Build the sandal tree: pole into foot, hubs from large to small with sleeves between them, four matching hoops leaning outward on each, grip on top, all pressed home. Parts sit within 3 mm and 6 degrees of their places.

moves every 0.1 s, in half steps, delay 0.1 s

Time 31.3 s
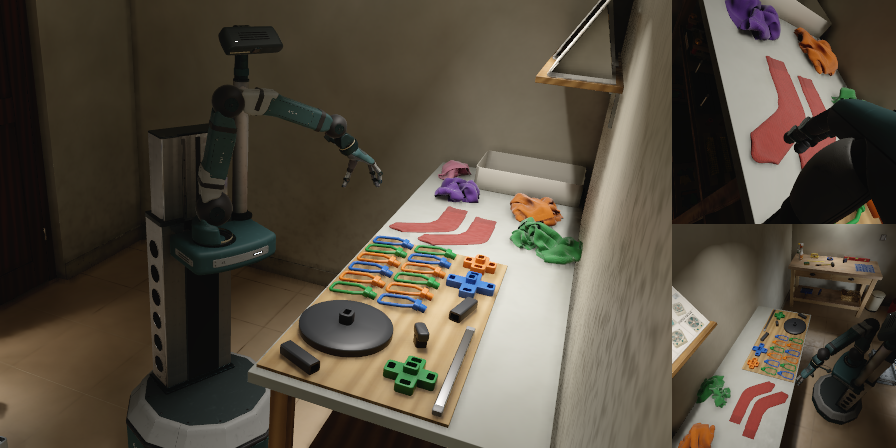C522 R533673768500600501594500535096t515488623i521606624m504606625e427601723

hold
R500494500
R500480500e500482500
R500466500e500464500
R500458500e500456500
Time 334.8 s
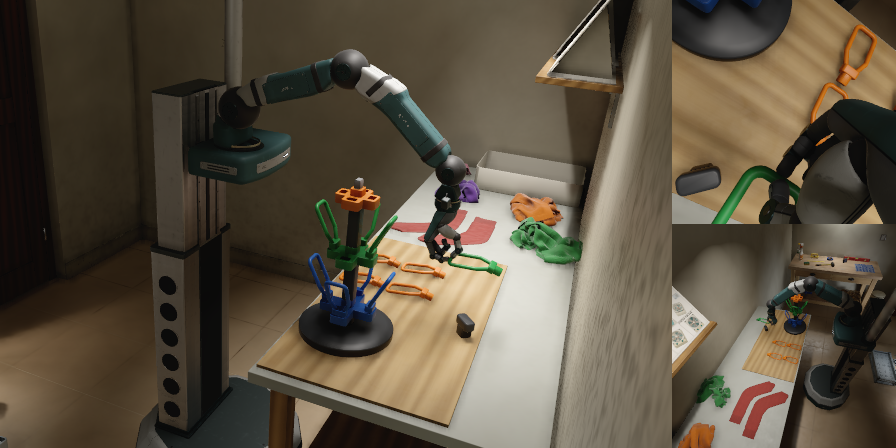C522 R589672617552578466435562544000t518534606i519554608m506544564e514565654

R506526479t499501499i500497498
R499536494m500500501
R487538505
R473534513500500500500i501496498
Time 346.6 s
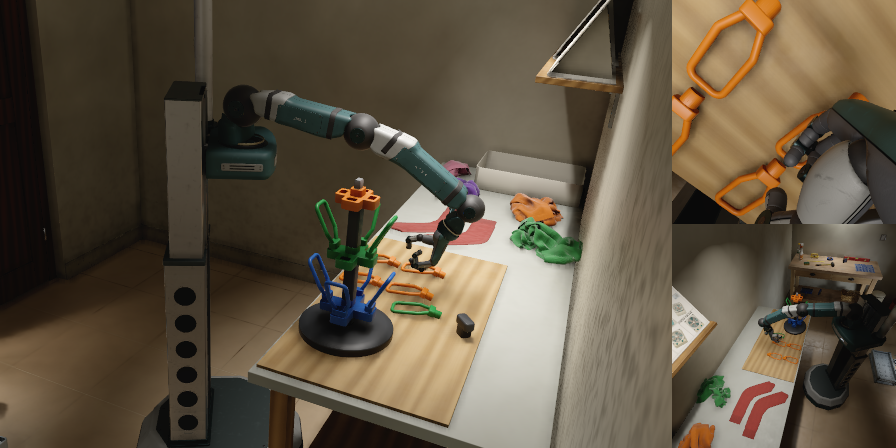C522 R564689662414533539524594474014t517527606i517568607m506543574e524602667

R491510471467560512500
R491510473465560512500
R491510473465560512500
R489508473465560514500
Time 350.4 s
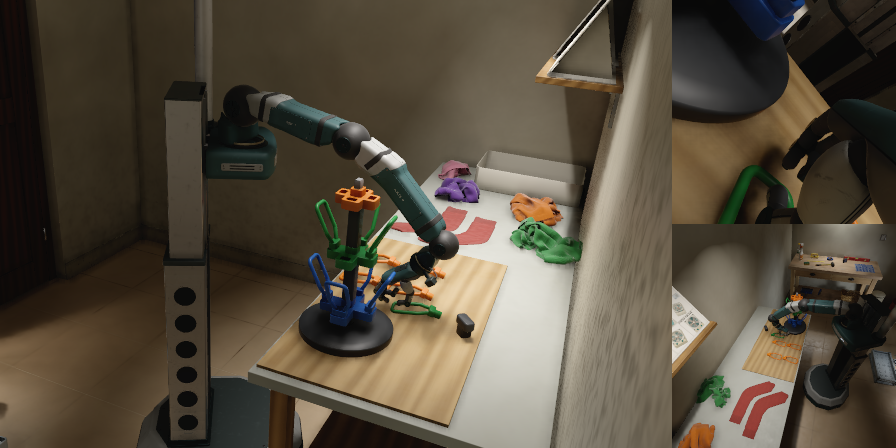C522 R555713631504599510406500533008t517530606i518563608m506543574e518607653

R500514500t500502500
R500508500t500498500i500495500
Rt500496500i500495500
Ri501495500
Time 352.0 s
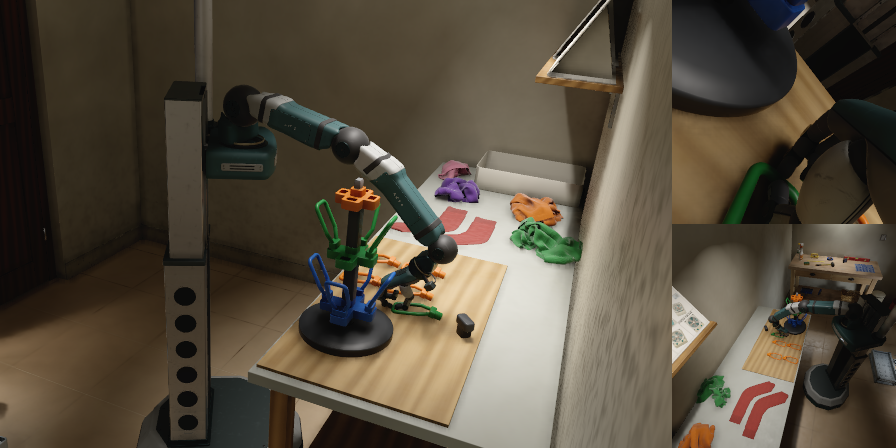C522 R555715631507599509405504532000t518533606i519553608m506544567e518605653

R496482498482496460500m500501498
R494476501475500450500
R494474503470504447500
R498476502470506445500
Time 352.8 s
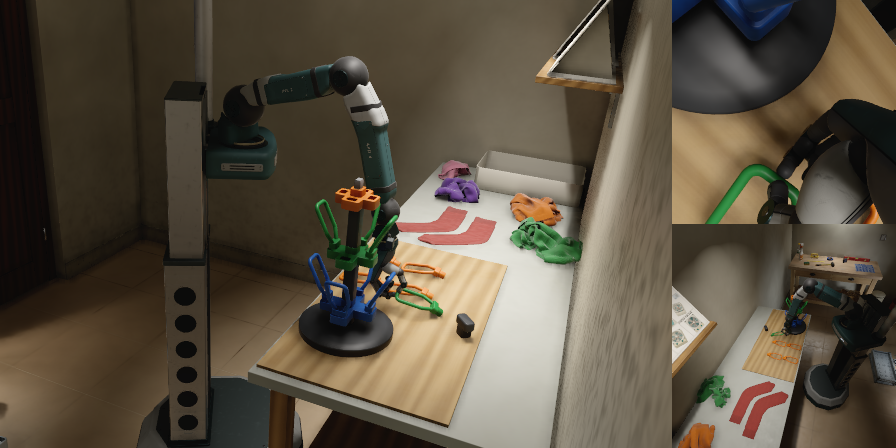C522 R558701629569568476435573518001t518533606i519553608m506545565e512562656

R537444490
R541448490500498498500
R541458491
R533470492500498500500
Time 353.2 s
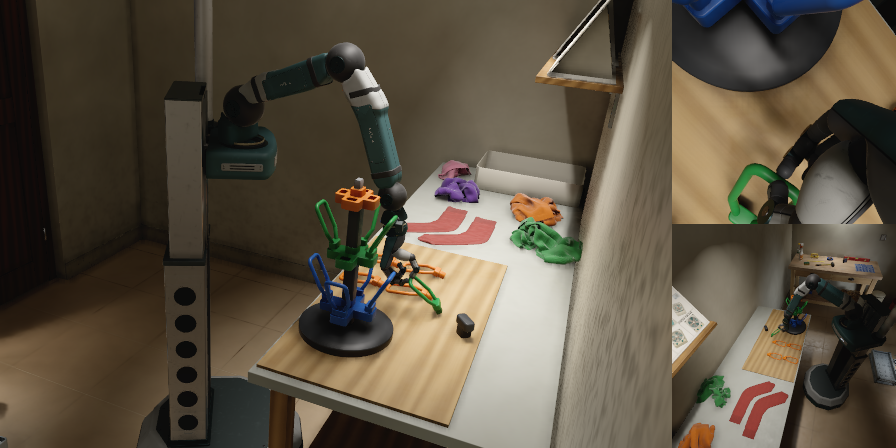C522 R567690627571566476436575516001t518533606i519553608m506545565e510557658

R520484496
hold
hold
hold
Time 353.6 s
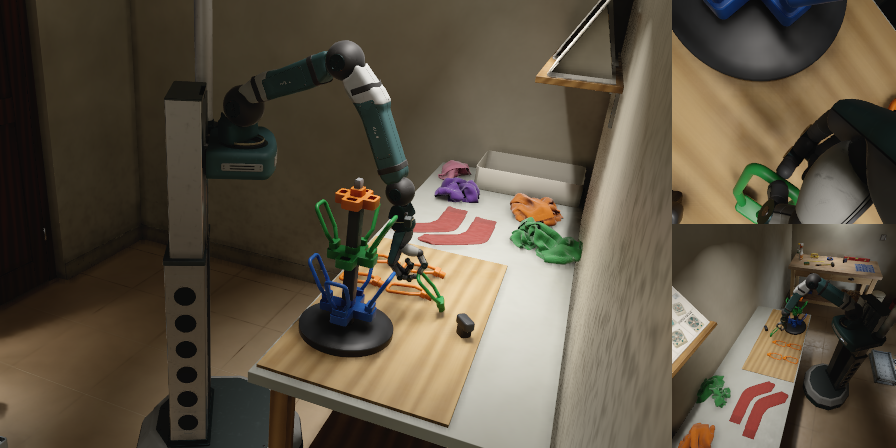C522 R569688627572566477436575516001t518533606i519553608m506545565e510556658

hold
R502500500503496508500t499503498i501494497m500500499
R502498498505492513500t499505498i501492496
R502498498508494517500t499505497m500500498
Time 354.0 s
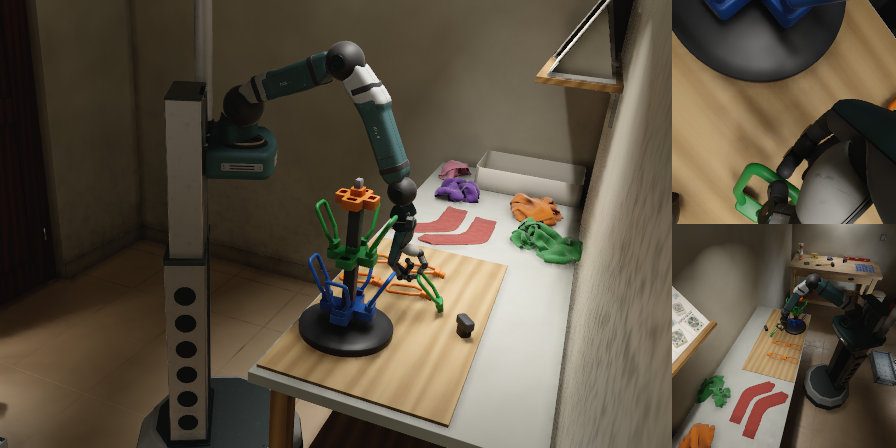C522 R569688627569570480432572515000t518533607i519553608m506545565e511557658

R502500500508496517500i502492495
R502500500508496517500
R502496500508498515500
R504482498505498510500
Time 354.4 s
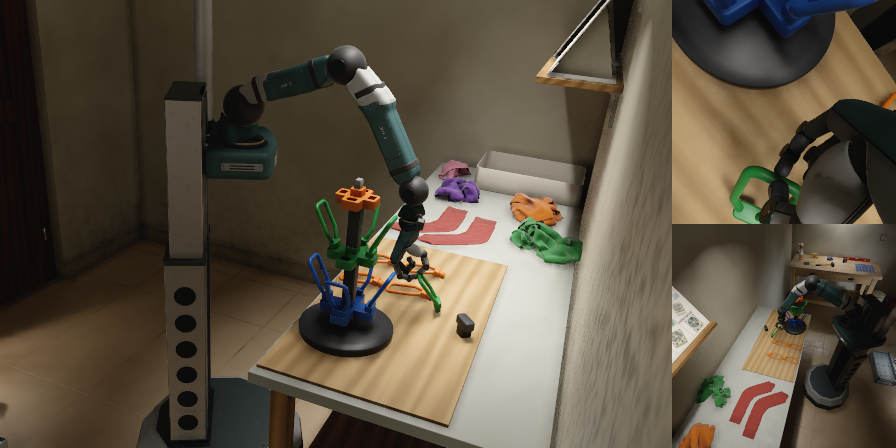C522 R569687627560579486423561518000t517534607i522553609m506545563e512559657

R507466491502494504500
R515446472500480500500
R523434451500466498500
R525428433500458498500
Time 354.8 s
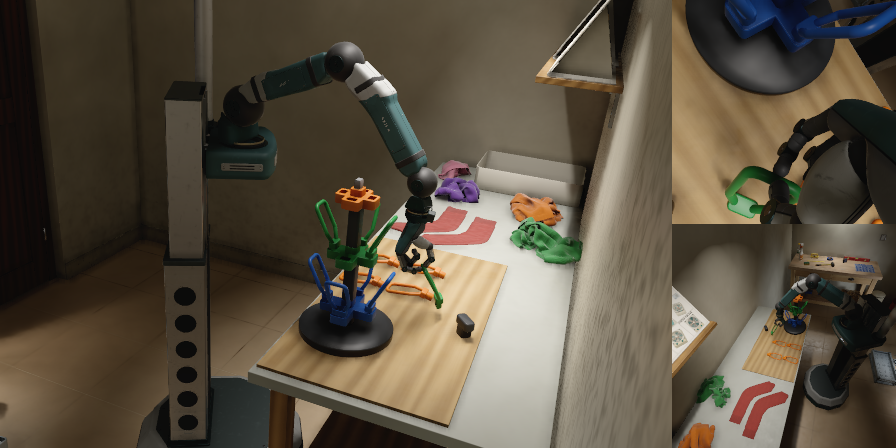C522 R573677621560580495420560506000t517534607i522553609m506545563e509556656

R522426423498454496500
R511426416495452494500
R501428413493452493500
R491430413491454493500
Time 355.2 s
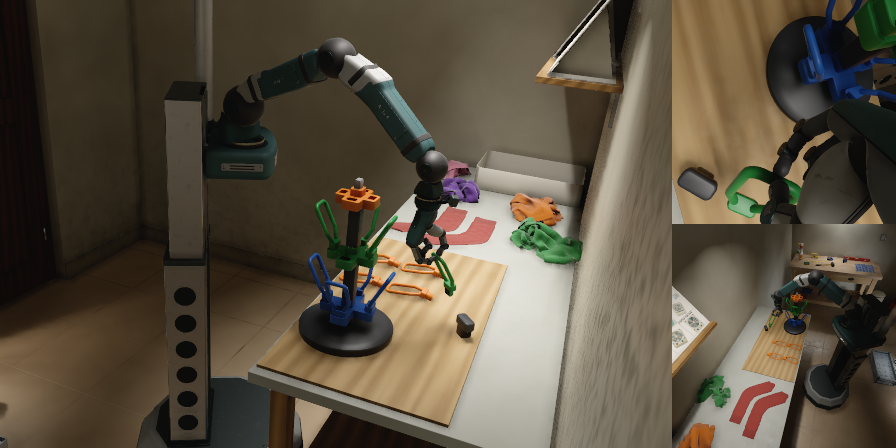C522 R575661604561578515426562476000t517534607i522553609m506545563e503553650

R479434414489456493500
R467436417487458493500t502504497
R455438420485460494500
R444442426485464496500
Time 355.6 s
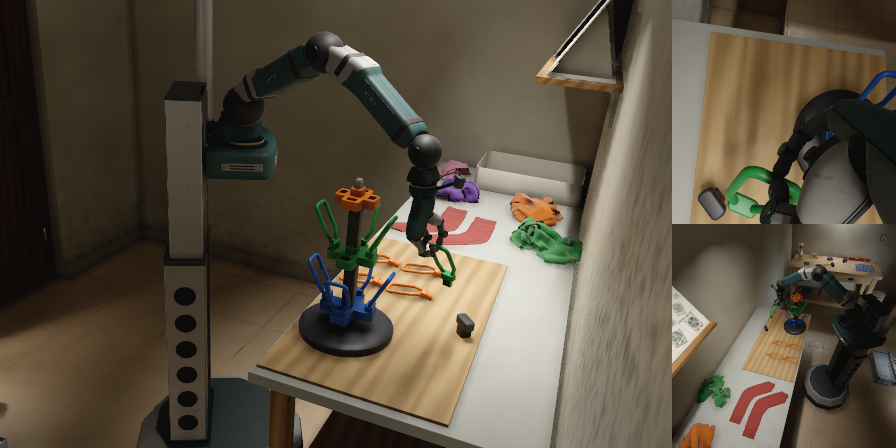C522 R568646586557577527441562449000t518534607i522553609m506545563e495549644

R434446431486468498500
R425450440486470500500
R418452447486472502500
R411456455488476503500
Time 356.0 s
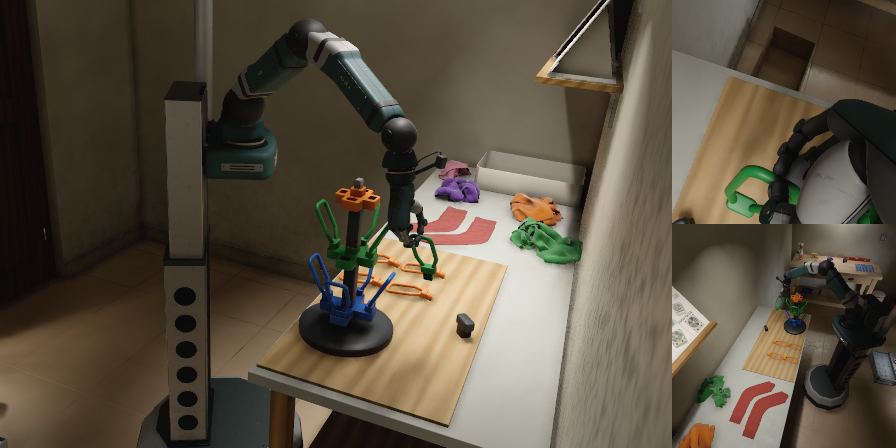C522 R552635573551580531455556430000t518534607i522553609m506545563e484541641

R406460464490478505500
R401464475493480507500
R398468487497484506500
R397474499501486508500
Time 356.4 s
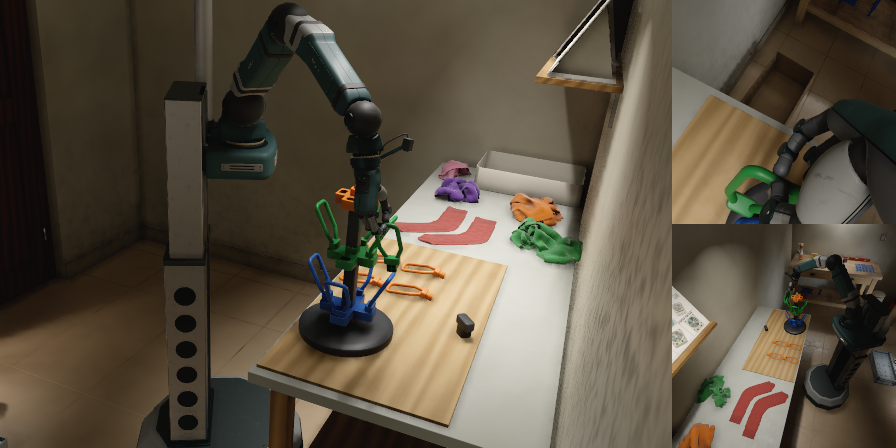C522 R531627567543584534464550421000t518534607i522553609m506545563e473533643

R403482511505486510500
R426492518507488509500
R454502521507492507500
R479504514
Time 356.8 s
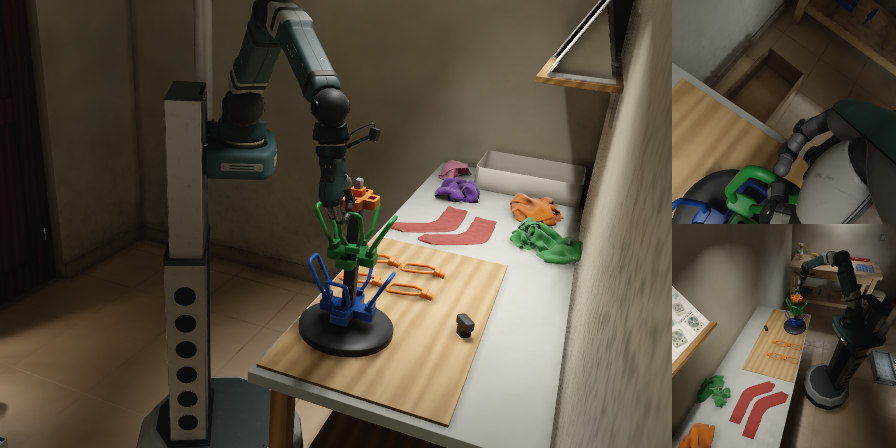C522 R514625571535585540468551420000t518534607i522553609m506545563e466528646

hold
hold
hold
R494506519502508500500
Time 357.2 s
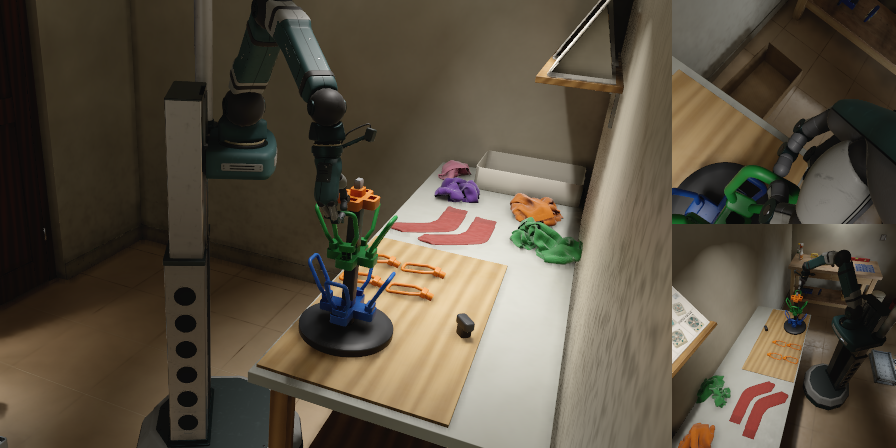C522 R513625571534585540468551420000t518534607i522553609m506545563e466528646

R488510538502518498500
R486508538502518496500
R489506529500512498500t503504497
R496504515502506500500
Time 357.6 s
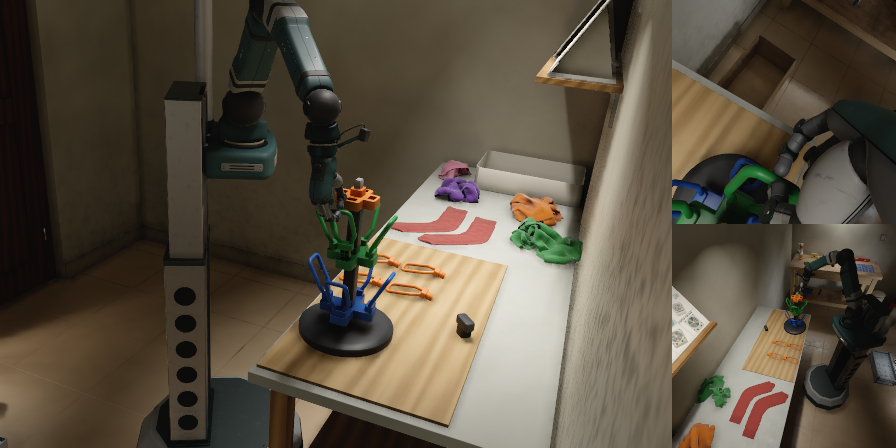C522 R511627579540584537460552425000t518534607i522553609m506545563e464524651

hold
R500500500500500500500
R500500500
hold
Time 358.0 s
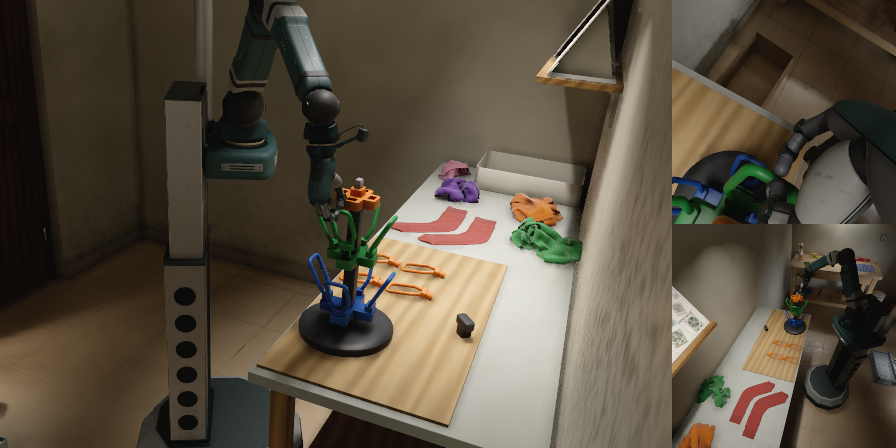C522 R511627579541584537459553425000t519534607i522553609m506545563e463524651

hold
R502500502500496500500
R503500506500492502500
R503502506
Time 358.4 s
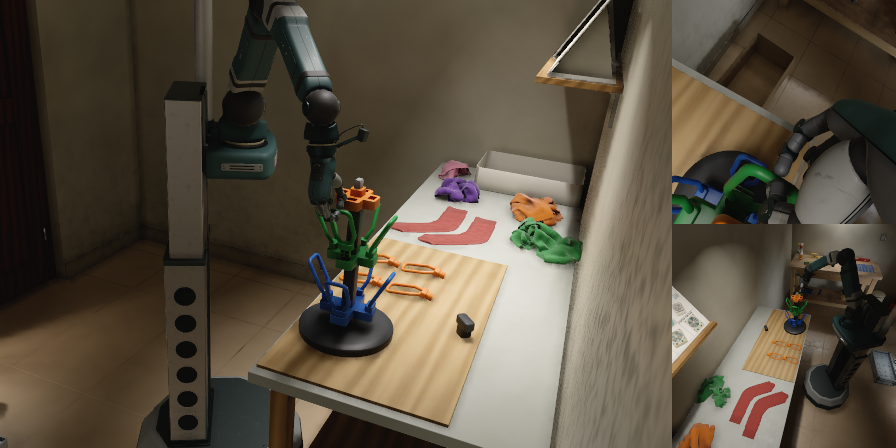C522 R511627580539584538461553424000t519534607i522553609m506545563e464524652

R502504502500498500500
R500506500
R500508500
R500508500
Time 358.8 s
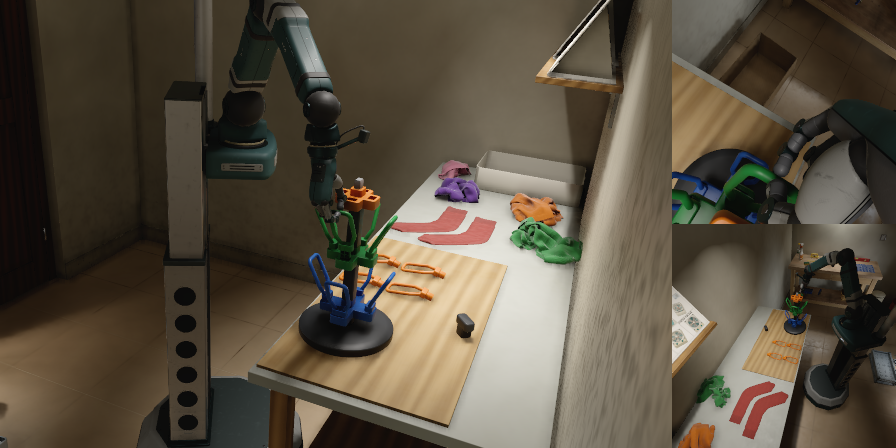C522 R511629580539584538462552424000t519534607i522553609m506545563e464524651

R500508500
R500508500
R500508500
hold
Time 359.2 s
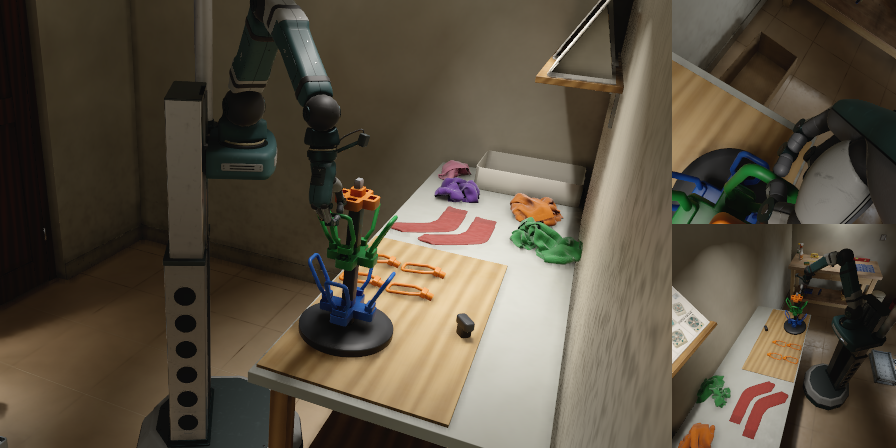C522 R511631580539584538462552424000t519534607i522553609m506545563e464525650

hold
R500500500
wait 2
R505504493
R511510489
R509516491500498500500
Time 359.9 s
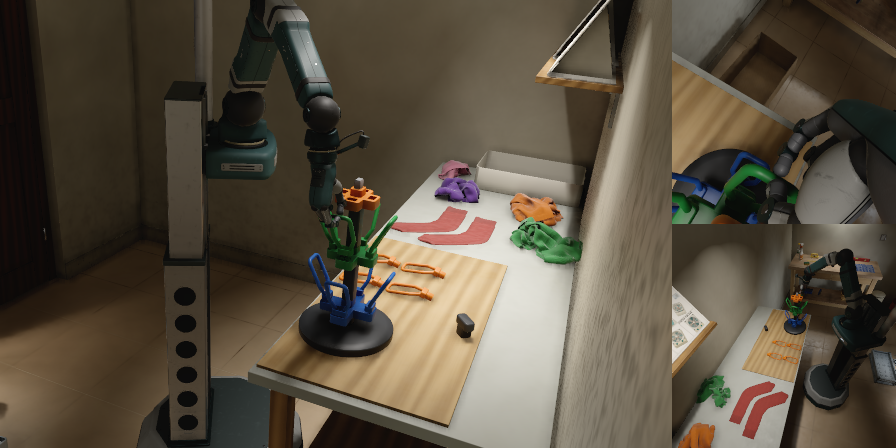C522 R512632579539584538462552424000t519534607i522553609m506545563e465526649

R504518496
R502510500
R500506502
hold
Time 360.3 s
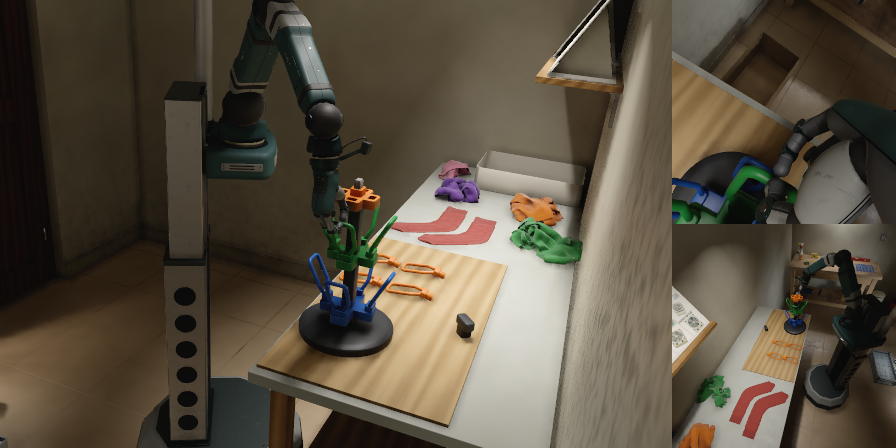C522 R513634578538584539462552423000t521533607i522553608m506545563e466527647

hold
Rt500502499i499496498
Rt500500501i500499500
Rt500498500i500502500
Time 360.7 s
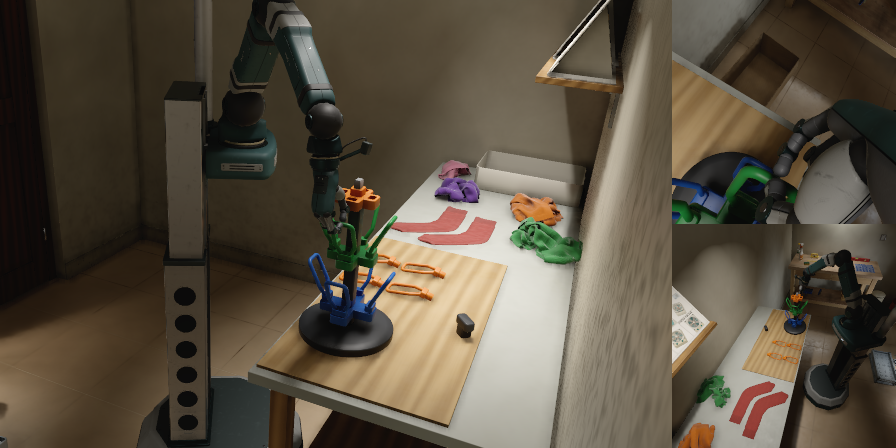C522 R513634578538584538462552423000t521533607i521553608m506545563e466527647

Rt500495501i501505500
Rt498489499i500515500m500499503
Rt497490501i498514500m500500506
Rt498498499i497509500m500499507
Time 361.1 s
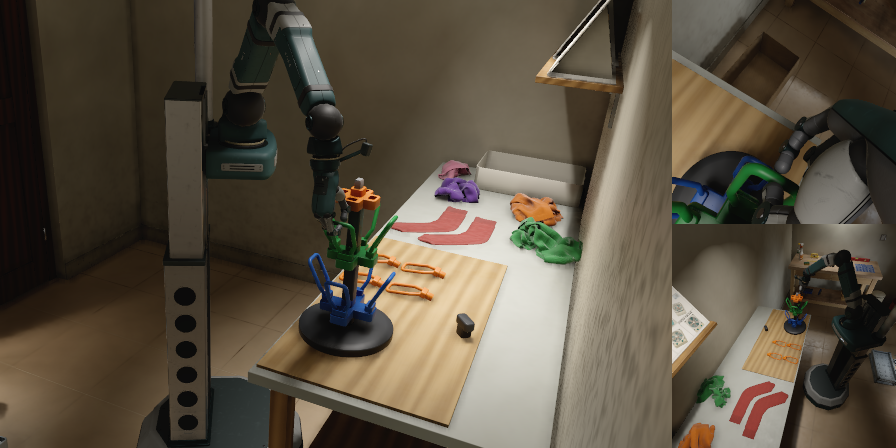C522 R513635578538584539462552424013t520525607i522562609m506544565e466527647

Rm500500506
Rt499503499i498500500m500500505
Ri498500499
R495490494500502500500m500500502
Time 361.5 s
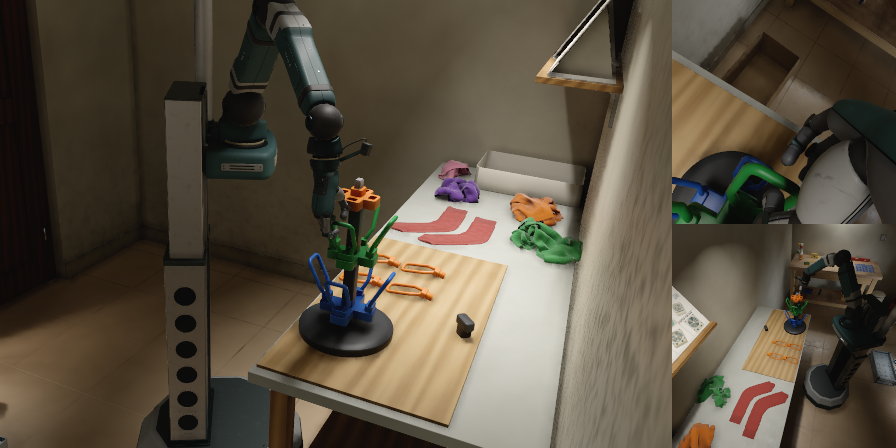C522 R513635578538584539462552424015t518526607i519568608m506544573e466527647

R487472487500504500500
R504456483498498500500
R545446485494484499500
R578448498492472499500
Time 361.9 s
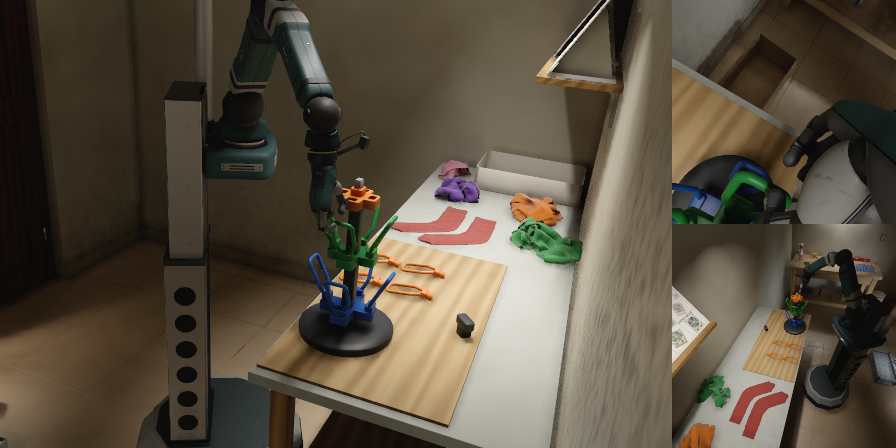C522 R514628575538584538464552422015t517526607i518568608m506544574e466527649

R595460520490466499500
R597474542488464497500
R591486559487462495500
R584500573488462497500
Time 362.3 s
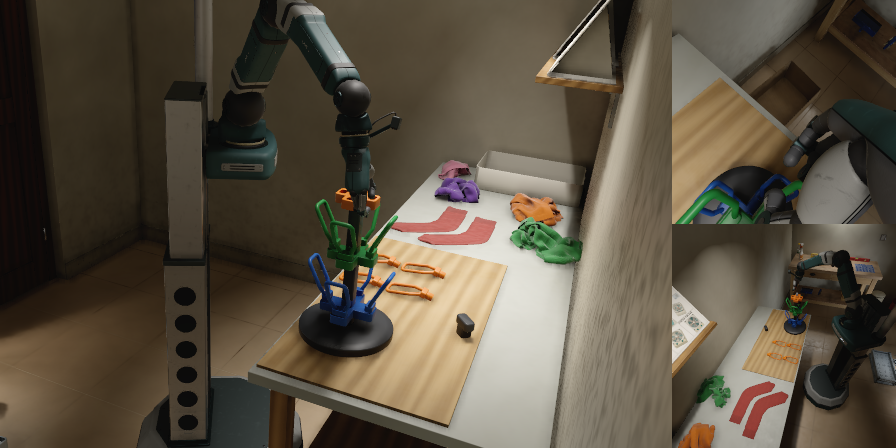C522 R533620581529587540486545412015t517526607i518568608m506544574e472526653

R576512584490464497500
R564522590489464495500
R553528595487466495500
R541536598489468495500
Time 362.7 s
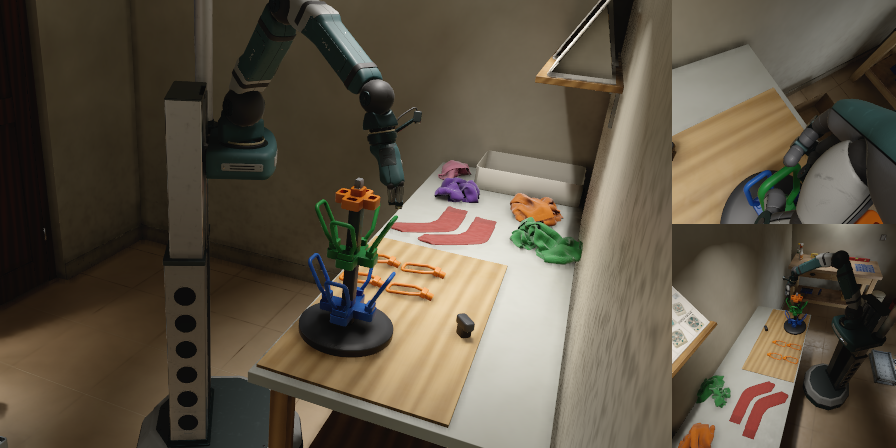C522 R548623599520590539513537408015t517526607i518568608m506544574e475524661

R533542599489470495500
R525548598491470495500
R515554597492472497500
R508556596491472495500
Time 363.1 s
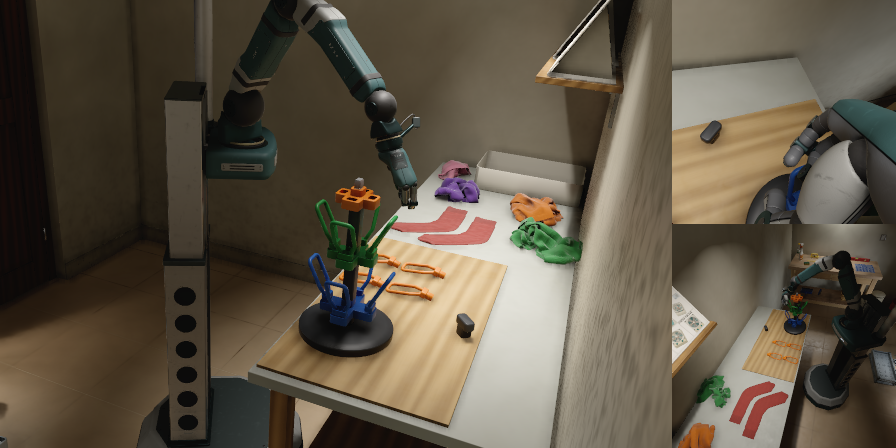C522 R553633619514592536535529411015t517526607i518568608m506544574e477522667

R502558594491474495500
R496560595493474495500
R492564591493476495500
R488566590493476495500
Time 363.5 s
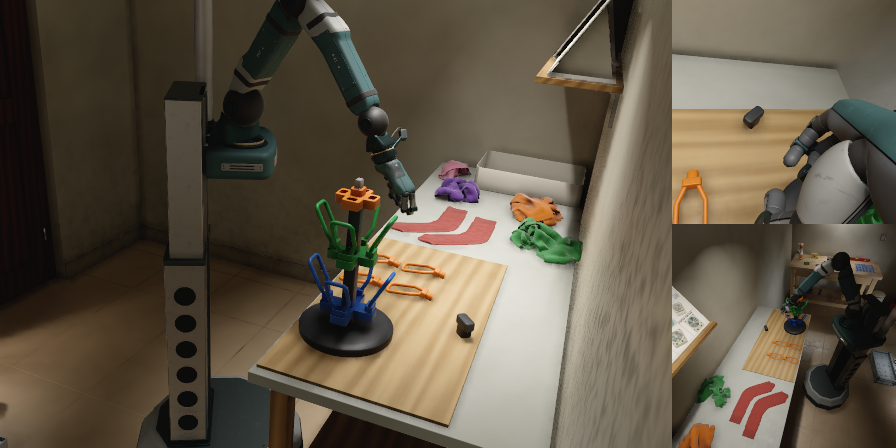C522 R553646639511594533554522419015t517526607i518568608m506544574e481523671

R483568586493478495500
R481568585495478494500
R477570583495478494500
R475572581495478494500
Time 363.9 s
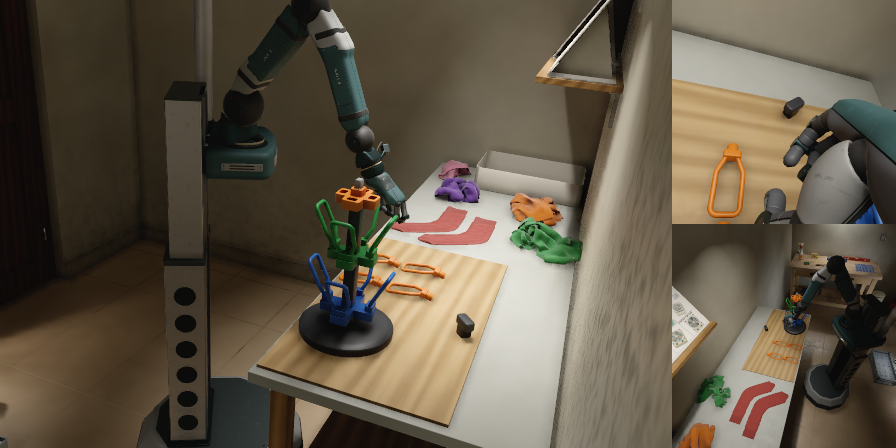C522 R549662657509595530568516428015t517526607i518568608m506544574e490528673

R474572579495478494500
R472574577495478492500
R470574578497480492500
R472574577497480492500
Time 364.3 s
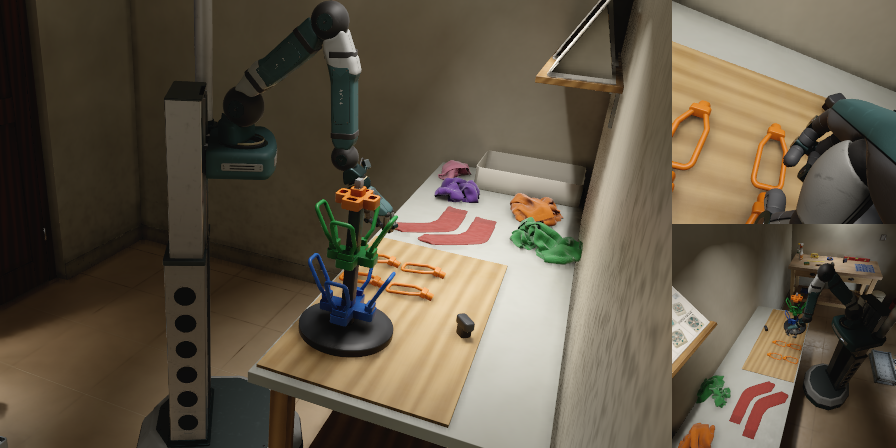C522 R542678674509596527580510440015t517526607i518568608m506544574e505540677

R472574575497478492500
R474574577499478494500
R478574579499478494500
R484570578501478492500
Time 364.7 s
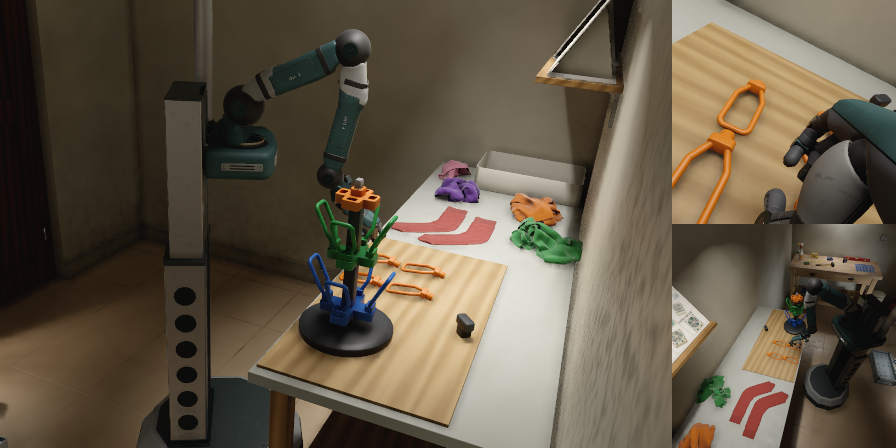C522 R536694690509596527589505454015t517526607i518568608m506544574e519559686

R492562575501478492500
R499550563501482494500
R503536544502488496500
R505522526
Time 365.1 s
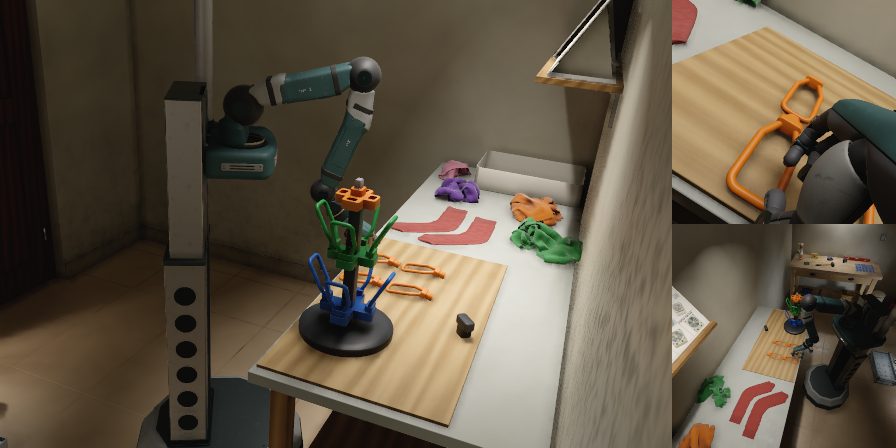C522 R535707704510595529595500468015t517526607i518568608m506544574e525573697

R503510512502498500500
hold
hold
hold
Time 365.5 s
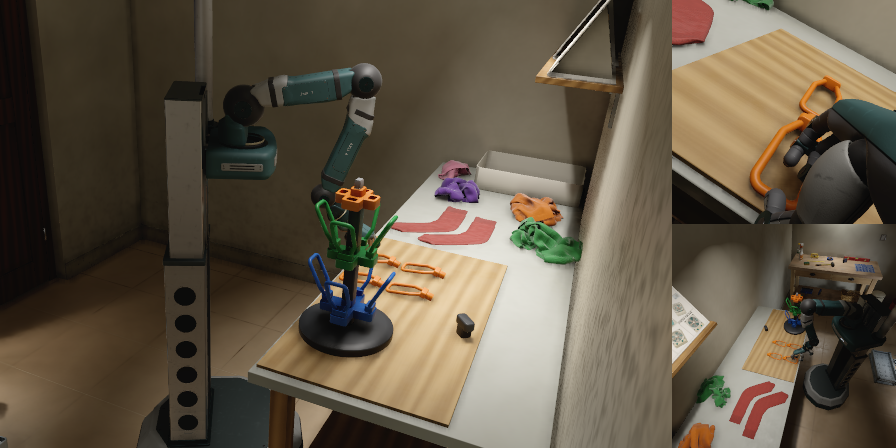C522 R536709707510595530595500469015t517526607i518568608m506544574e525575698

R498512498t500505499i500495500
R498526496
R500528498t500504500i500495500
R502520500t500502500i500495500
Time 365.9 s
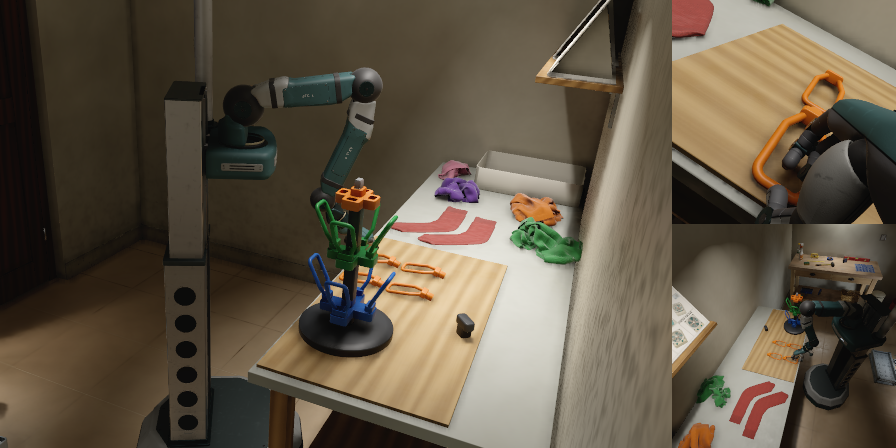C522 R535713706510595530595500469008t517530606i518563608m506544574e526579698

R500512500i500495500
R500508498t500502500i500495500
R500504498t500503500i500495500
Rt500504500i500495500
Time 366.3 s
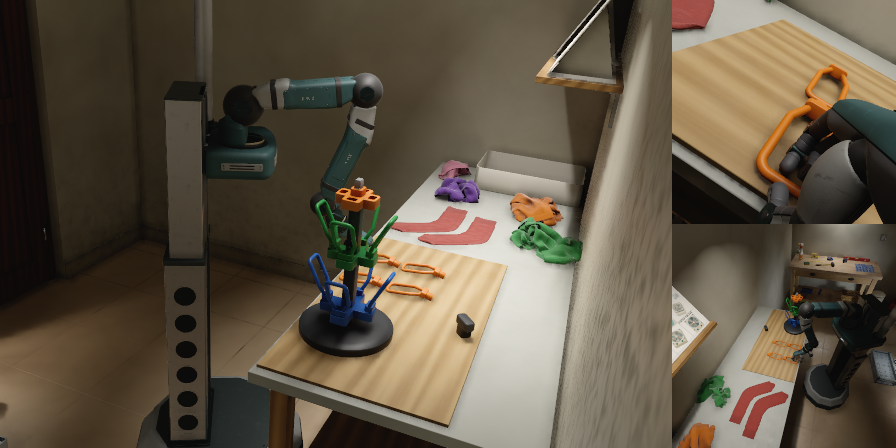C522 R535715706510595530595500469003t517532606i518557608m506544574e527582698

Rt500499500i500495500
Rt500499500i500497500
Rt500501499i500499499
Rt501504498i501498497m500500497
hold
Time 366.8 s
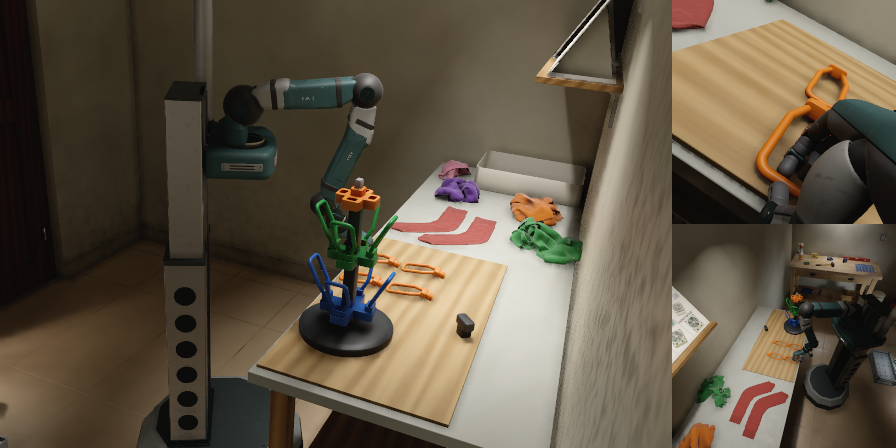C522 R535715706510595529595500469000t518534606i519554608m506544573e527582698

Rt500504499i500497499m500500497
Rt500502500i500498500m500500497
Rm500500497
Rm500500497
